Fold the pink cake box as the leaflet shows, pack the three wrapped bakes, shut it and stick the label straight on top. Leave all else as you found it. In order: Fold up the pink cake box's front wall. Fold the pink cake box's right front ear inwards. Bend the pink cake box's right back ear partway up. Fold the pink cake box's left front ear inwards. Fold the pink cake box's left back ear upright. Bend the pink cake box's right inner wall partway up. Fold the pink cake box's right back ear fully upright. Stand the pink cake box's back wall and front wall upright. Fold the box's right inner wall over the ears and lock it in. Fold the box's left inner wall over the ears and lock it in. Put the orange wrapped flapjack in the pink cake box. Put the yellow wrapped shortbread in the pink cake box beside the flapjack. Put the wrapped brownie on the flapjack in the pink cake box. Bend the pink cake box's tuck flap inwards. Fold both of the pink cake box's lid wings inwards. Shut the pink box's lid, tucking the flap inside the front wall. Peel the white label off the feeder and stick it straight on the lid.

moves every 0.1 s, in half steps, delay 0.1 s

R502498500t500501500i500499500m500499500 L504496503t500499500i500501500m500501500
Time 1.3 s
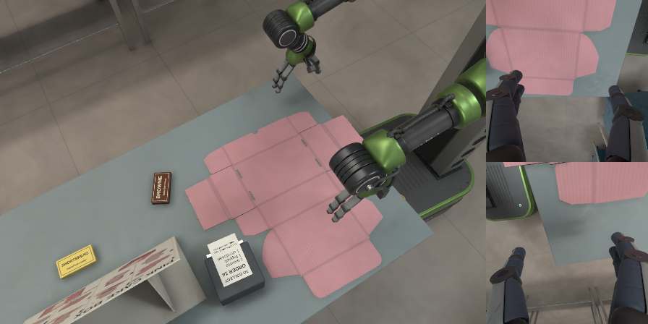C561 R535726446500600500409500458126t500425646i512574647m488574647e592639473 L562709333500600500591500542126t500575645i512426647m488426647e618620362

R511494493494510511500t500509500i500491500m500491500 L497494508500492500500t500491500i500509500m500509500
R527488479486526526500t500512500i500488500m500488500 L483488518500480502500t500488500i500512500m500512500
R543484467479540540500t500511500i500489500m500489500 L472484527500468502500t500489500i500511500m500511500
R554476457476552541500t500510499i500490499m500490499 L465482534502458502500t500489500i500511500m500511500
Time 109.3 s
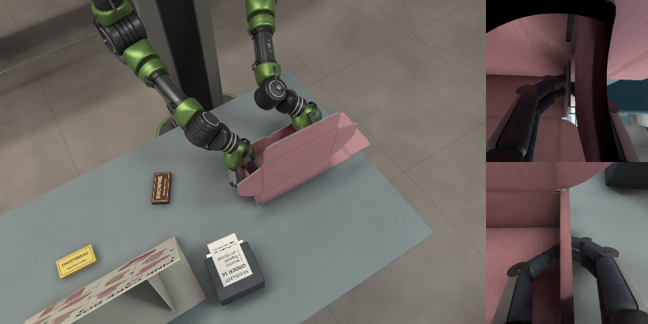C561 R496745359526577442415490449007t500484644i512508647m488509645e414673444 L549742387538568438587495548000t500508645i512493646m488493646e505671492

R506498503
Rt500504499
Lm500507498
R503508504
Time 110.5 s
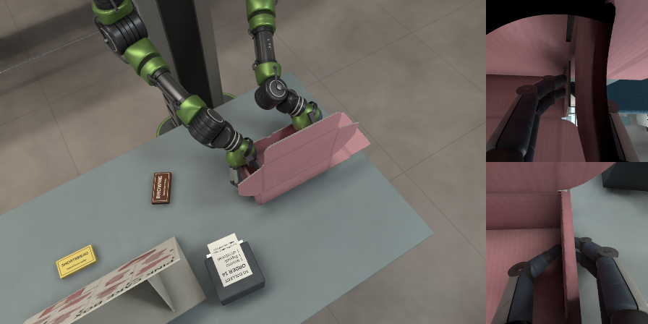C561 R496745359522576439413487452006t500485644i512509647m488508645e414672444 L549742387539568438587495549000t500508645i512493647m488493647e505671491

hold
hold
Rt500503499
Rt500502499i500493498
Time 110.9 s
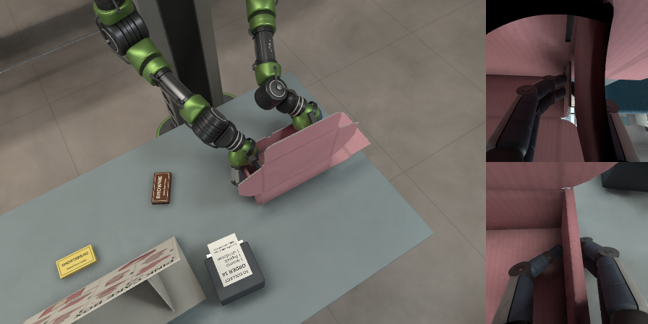C561 R497746359520575437413483454006t500487644i512510647m488509645e414673443 L549742387539568438587495549000t500508645i512493646m488493647e505671492

Rt500501500i500498499m500499500
Rt500499500i500501500m500501500
Rt500498500i500502500m500502500 Lm500508496
Rt500496500i500503500m500503500
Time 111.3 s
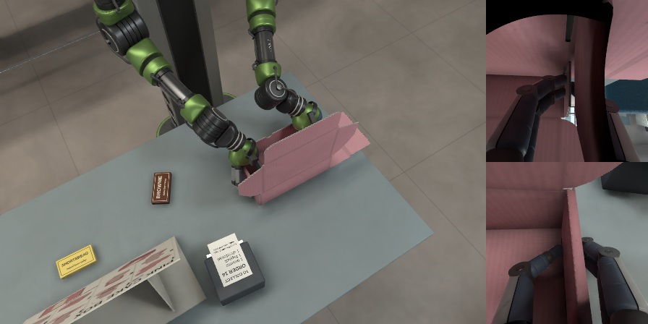C561 R497746359519574436413482453007t500487644i512511647m488509645e414673443 L549742387539568438587495549000t500508645i512493646m488493647e505671492

Rm500503500
Rt500496501
Rt500495502m500503501
hold
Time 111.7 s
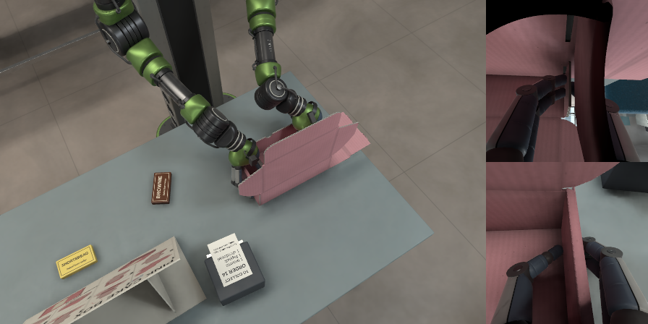C561 R497746359520574436413484454010t500486643i512514648m488511644e414673443 L549742387539568438587495549000t500508645i512493646m488493646e505671492

Rt500494502m500503501
Rt500493502
Rm500504502
Rt500492503
Rt500491503
hold
Rt500490503m500504502
Rt500490504
R492524503t500497504i500493499m500501503
R491514505497494492500t500498503m500500502
R492504503497494490500t500500502i500493499m500499502
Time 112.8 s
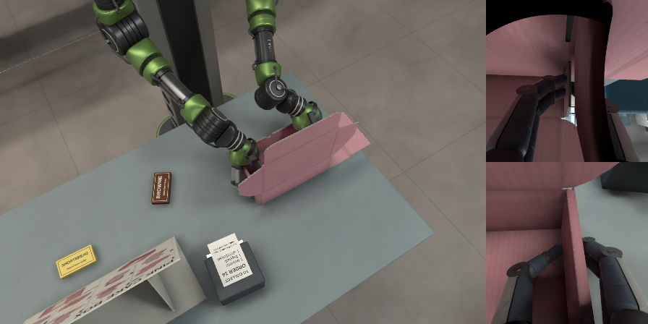C561 R497746359520574436412484455010t500486644i512512647m488512645e414673444 L549742387539568438587495549000t500508645i512493646m488493646e505671492

R492492503498492486500t500502501i500499499m500497501
R492488503500492482500t500503501m500497501
R492488503501492480500t500499500i500495498m500501500 Lm500507497
R494490501502494482500t500502498i500491497m500497498
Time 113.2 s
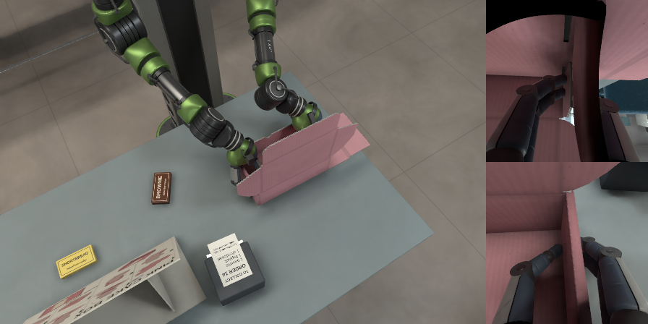C561 R497745359523573436412488454010t500486646i512514648m488512647e413673445 L549742387539568438587495549000t500508645i512493646m488492647e505672492

Rt500504498i500490497m500496498
R498506502t500506498i500492497
R498514502
R499522504t500503499
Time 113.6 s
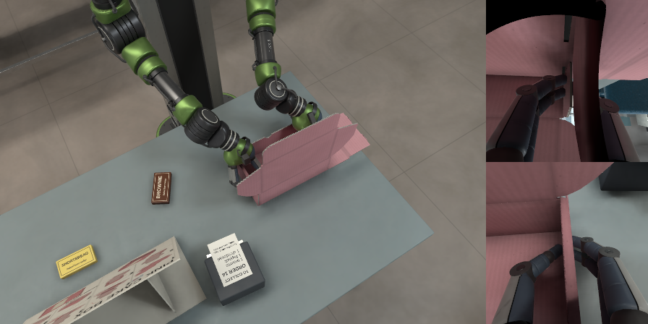C561 R496744359528573437412494454007t500487645i512511648m488511646e411673446 L549742387539568438587495549000t500508645i512493646m488492647e505672492

R497530504
R497536504m500496498
R497544504m500497499
R497546504
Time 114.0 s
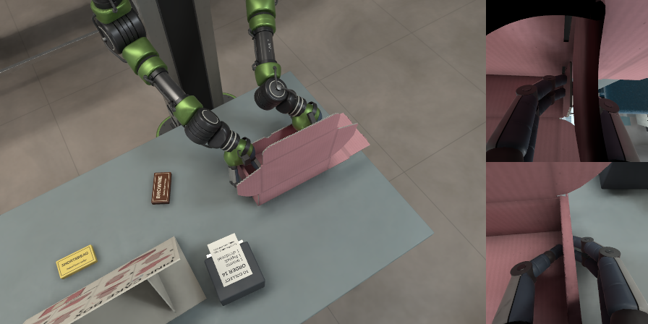C561 R496745359527573438411494454006t500488644i512511647m488511646e412672445 L549742387539568438587495549000t500508645i512493646m488492647e505671492

R498546502
hold
hold
R496546503
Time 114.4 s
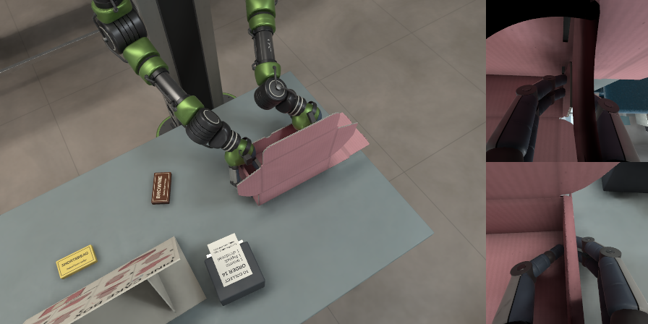C561 R497745359527573437413491452007t500488644i512512647m488511646e413673445 L549742387539568438587495549000t500508645i512493646m488492647e505671491

hold
hold
hold
R491540507501500490500t500505498i500489496m500494498 L502510500t500495498i500504499m500504499
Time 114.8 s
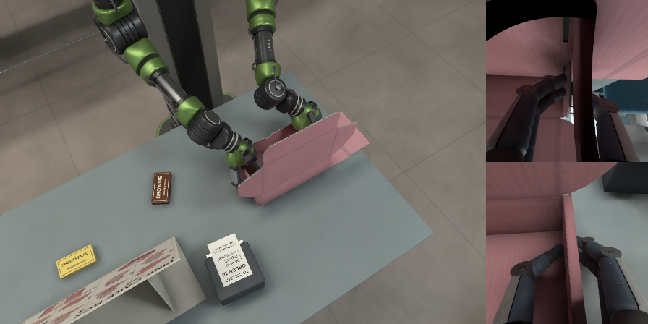C561 R498745358527573437413491452007t500488644i512512647m488512646e413673444 L549742388539568438587495549000t500508645i512493646m488492647e505671492

R489532509t500506498i500488496 L502510502t500499500i500501500m500499500
R489526509 L499508504t500502500i500499500m500498500
R489522509m500493497 L497502508t500503500i500497500m500497500
L484478526t500504500i500496500m500496500
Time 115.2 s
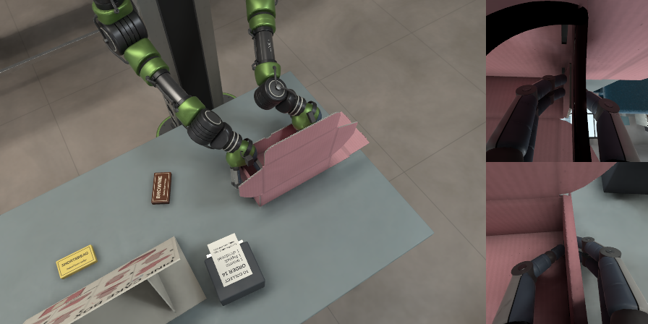C561 R498745358527572436413490452005t500490644i512512647m488511646e413673444 L549743388539568438587495549002t500510646i512491647m488491647e505672492

Rt500505498 L472452545498500500500t500508500i500492500m500493500
Rm500494498 L468434558496496503500t500515500i500485500m500485500
R495514509 L478426560490488511500t500522500i500478500m500479500
L505430551483474522500t500519500i500480500m500480500
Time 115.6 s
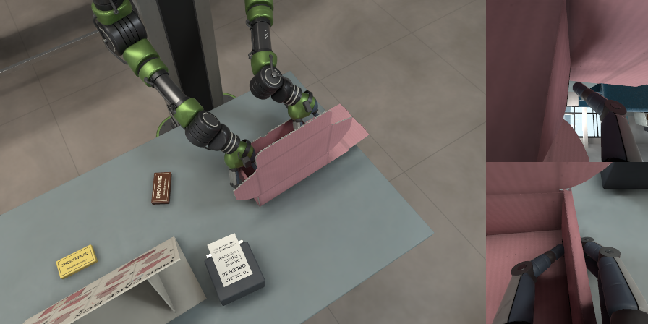C561 R497746358528573437412494453005t500489644i512511647m488510645e412673445 L545735394539568438587496550023t500521646i512481647m488481647e504673501

L535436539475460533500
L563450527470448544500
L582462519467438552500t500502500
L593480516466434558500
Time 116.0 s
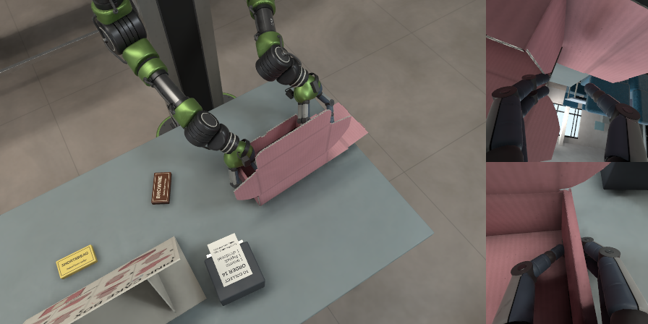C561 R497746358529572437412494453005t500489644i512511647m488511646e412673445 L551726401540567438572519566054t500536646i512465647m488465647e504673508

L597492513468432558500
L597508513472432559500
L597522511478432560500
L599538511482434562500
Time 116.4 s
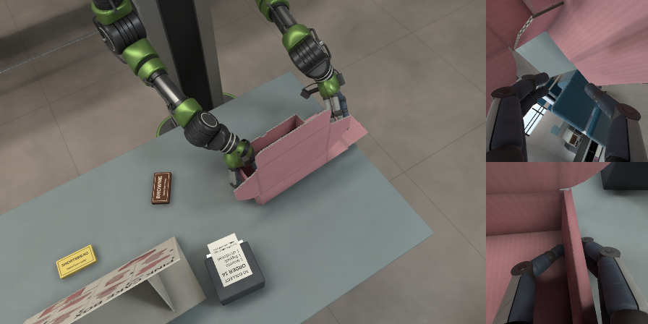C561 R497746358530572437412494452005t500489644i512511647m488511646e412673445 L566725403540570441533549581055t500536646i512464647m488464647e505673503

L599552511487434567500
L601568511494434572500
L595574511500436573500
L570556507503454555500
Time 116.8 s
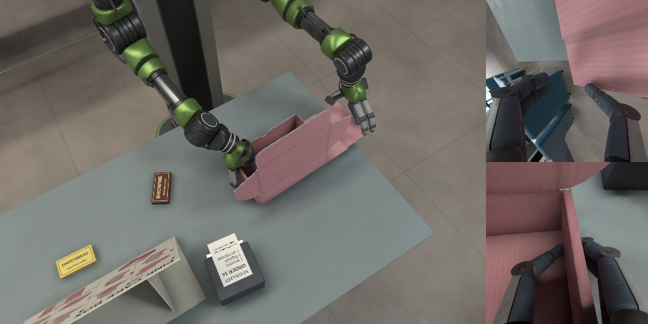C561 R497746358530572437412494452005t500489644i512511647m488511646e412673445 L582734404533580450482557580055t500536646i512464647m488464647e515671490

L537532507
L512510504502490512500
hold
hold
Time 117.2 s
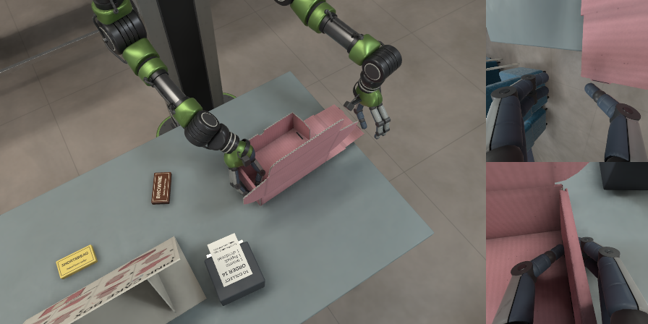C561 R497746358529571437412494452005t500489644i512511647m488511646e412673446 L589740405524586455459551576055t500536646i512464647m488464647e527666481

hold
R495502507504498497500
R495492507509498495500
R495490505511500489500
